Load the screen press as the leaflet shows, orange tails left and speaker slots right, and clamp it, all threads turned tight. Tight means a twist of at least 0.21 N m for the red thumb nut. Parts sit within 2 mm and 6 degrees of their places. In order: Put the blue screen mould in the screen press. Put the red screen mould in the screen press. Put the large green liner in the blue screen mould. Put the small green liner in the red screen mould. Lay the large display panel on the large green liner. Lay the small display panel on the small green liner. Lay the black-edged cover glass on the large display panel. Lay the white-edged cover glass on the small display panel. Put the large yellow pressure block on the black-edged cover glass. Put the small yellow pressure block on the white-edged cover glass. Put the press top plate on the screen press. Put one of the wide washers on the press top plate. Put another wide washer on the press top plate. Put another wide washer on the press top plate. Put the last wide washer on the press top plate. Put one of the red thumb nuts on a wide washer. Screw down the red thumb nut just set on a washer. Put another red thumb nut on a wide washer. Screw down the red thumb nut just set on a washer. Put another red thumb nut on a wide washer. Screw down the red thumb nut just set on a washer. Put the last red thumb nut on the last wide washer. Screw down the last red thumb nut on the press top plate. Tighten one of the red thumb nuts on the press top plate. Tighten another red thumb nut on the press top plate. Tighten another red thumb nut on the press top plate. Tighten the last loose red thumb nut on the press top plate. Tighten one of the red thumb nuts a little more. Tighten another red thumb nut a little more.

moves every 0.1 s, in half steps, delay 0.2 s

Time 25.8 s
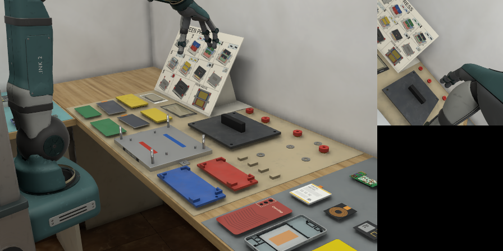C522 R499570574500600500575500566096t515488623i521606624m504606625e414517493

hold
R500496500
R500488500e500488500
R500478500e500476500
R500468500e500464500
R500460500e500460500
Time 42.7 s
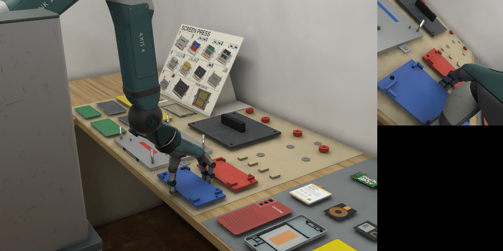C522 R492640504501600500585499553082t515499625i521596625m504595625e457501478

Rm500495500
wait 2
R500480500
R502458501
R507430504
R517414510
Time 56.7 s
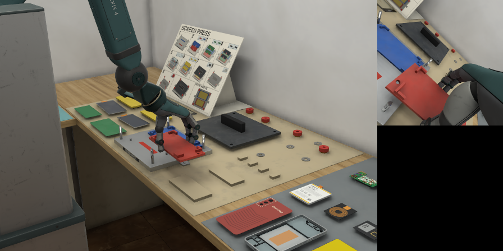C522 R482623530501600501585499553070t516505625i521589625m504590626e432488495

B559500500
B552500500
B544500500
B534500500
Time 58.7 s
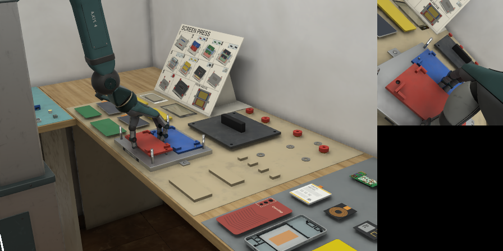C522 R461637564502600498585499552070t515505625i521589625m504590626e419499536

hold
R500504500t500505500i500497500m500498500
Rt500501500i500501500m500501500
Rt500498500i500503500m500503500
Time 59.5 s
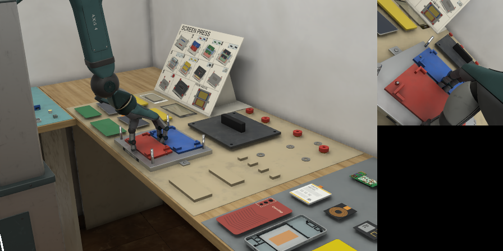C522 R461638563502600499585499552073t515502625i521590626m504590625e420500536

Rt500501500m500505500
R502492501i500505500m500505501
R502476501i500505500m500506501
R500454500502502501500t500499500i500506500m500506500
R496434500503504502500t500498500i500503500m500502500
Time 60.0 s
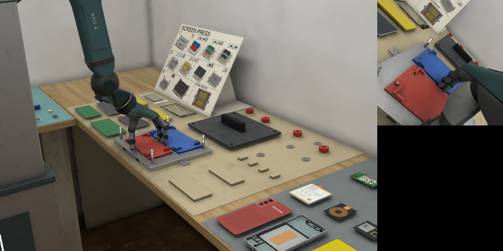C522 R461637563502600499585499552077t515501625i521592625m504594625e420499536

R484436499i500501500m500499500
R465460499502498501500t500498500i500498500
R460482500
R468494501500496500500i500499500
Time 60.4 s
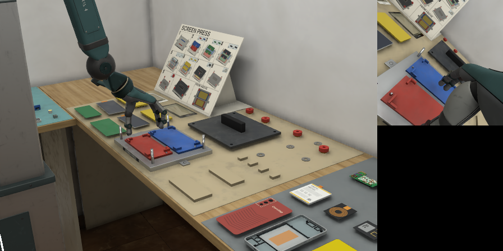C522 R459624563502600500586498551082t515499625i521597625m504596626e412490531

R481500500
hold
hold
R499500502
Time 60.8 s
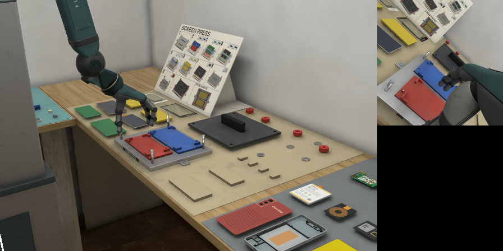C522 R453623563502600501585498553082t515498625i521595625m504595626e408487531

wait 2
B501500500
B507500500
B519500500
B533500500
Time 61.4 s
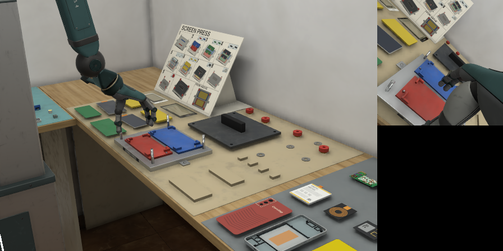C522 R452623564501600501585498553082t515498625i521595625m504595626e408487531

B545500500
B553500500
B559500500
B561500500
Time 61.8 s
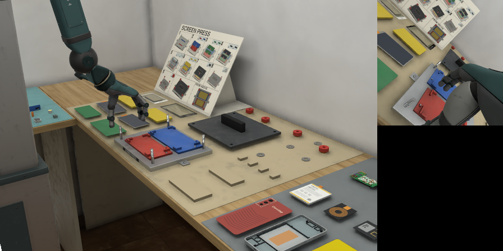C522 R444623577501600501585498553082t515498625i521595625m504595626e401487542

B560500500
B555500500
B547500500
B537500500
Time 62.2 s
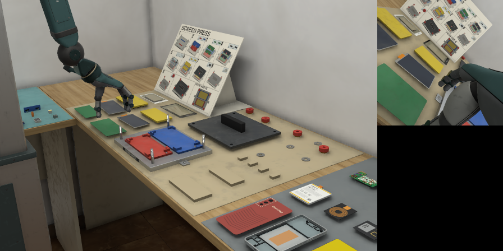C522 R430623599501600501585498553082t515498625i521595625m504595626e387487564

B524500500
B511500500
hold
hold
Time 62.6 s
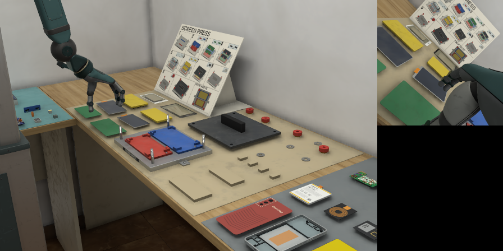C522 R423623611502600500585498553082t515498625i521595625m504595626e378487578

hold
hold
R500516500
R502534501
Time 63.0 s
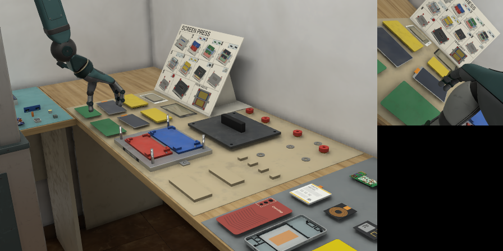C522 R423623611501600501585498553082t515498625i521595625m504595626e378487579

R501550503
R500558504
R499554502
R500546500
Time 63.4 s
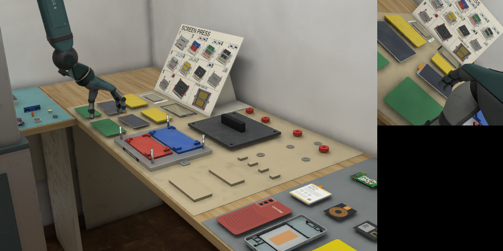C522 R423631612501600501585499553082t515498625i521595625m504595626e383492582

R500534500
R500524500500500500500
R500512500
hold
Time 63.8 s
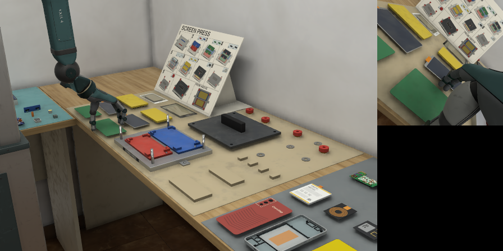C522 R423640612501600501585499553082t515498625i521595625m504595626e390500586

hold
Rt500504500i500495500m500495500
hold
Rt500504500i500495500m500495500
Rt500504500i500495500m500495500
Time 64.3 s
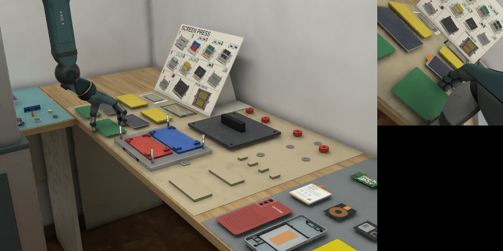C522 R423642612501600501585499553077t515500625i521592625m504592626e390502587

Rt500504500i500495500m500495500
Rt500501500i500495500m500495500
Rt500502500i500498500m500500499
Rt500506500i500498500m500500499
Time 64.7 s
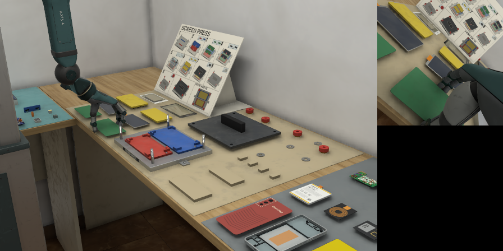C522 R423642612501600501585499553070t515503624i521587625m504588626e390502587

hold
Rt500507500i500497500m500498500
Ri500496500
hold
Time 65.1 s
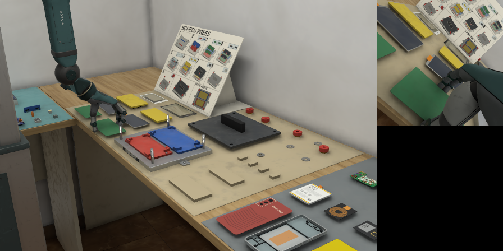C522 R423642612501600501585499553069t515504624i521588625m504588625e390502587

hold
R500484500
R500464500
R500440500
R507426504
R530434519
